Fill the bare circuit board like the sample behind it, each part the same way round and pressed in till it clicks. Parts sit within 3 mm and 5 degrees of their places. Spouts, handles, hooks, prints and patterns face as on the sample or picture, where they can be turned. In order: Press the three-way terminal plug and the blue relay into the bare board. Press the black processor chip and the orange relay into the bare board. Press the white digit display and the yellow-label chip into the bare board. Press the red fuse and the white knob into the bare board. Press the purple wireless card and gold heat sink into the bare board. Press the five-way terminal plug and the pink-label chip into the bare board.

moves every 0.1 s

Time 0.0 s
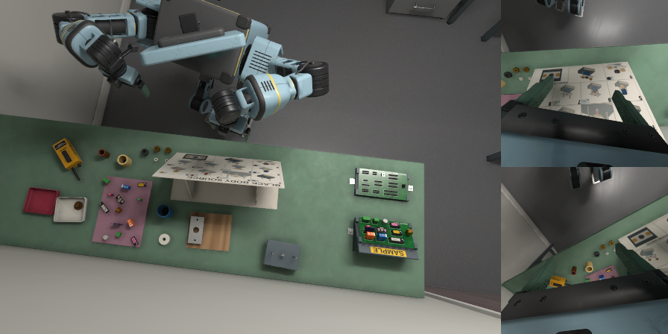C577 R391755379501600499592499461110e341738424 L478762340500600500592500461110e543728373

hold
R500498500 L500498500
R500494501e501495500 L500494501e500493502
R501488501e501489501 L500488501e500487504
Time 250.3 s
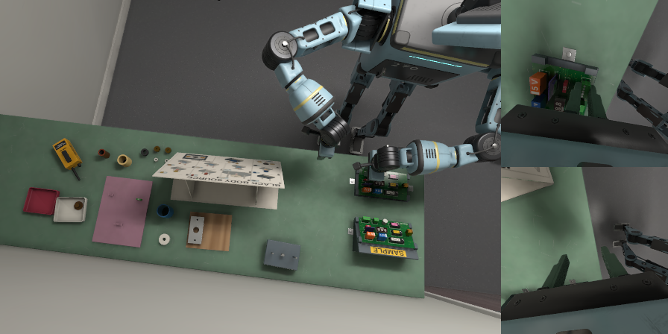C577 R562799337500600500512500599061e517726396 L612820321500600500513500599014e689755326

hold
hold
hold
L500497500
L500490500
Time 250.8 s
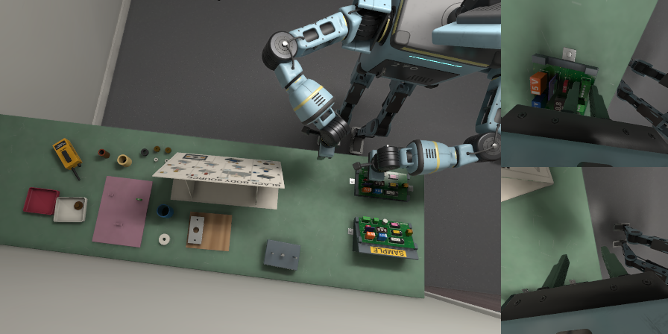C577 R562799337500600500512500599061e517726396 L612819321501600500514500599019e689755326

L501480499
L504472498
L507467495
L509466493500500500540
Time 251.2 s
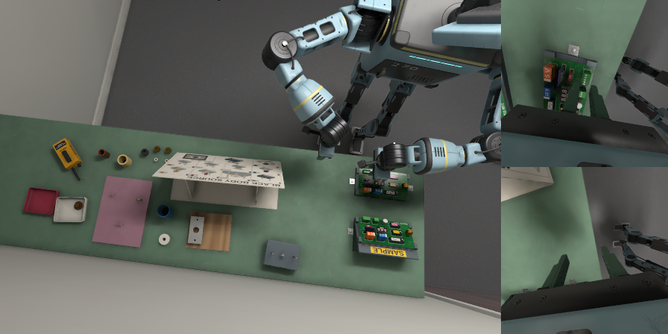C577 R562799337500600500512500599061e517726396 L614808319500600500513500599019e691749325

L508471494
L504481497
L501491499
L500497500
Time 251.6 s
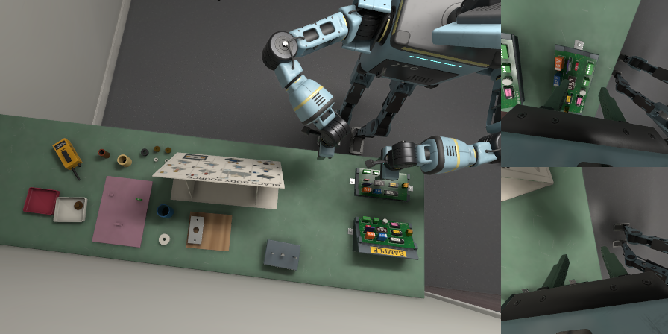C577 R562799337500600500512500599061e517726396 L616799318500600500513500599059e693745324

hold
hold
hold
hold
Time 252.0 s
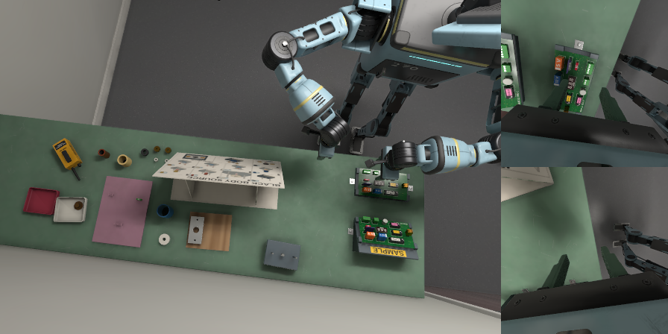C577 R562799337500600500512500599061e517726396 L616799318501600500513500599059e693744324

L500500500
hold
hold
hold
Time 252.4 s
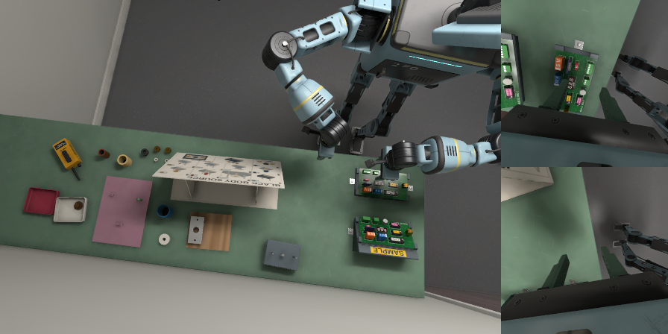C577 R562799337500600500512500599061e517726396 L616799318501600500513500599059e693744324

done
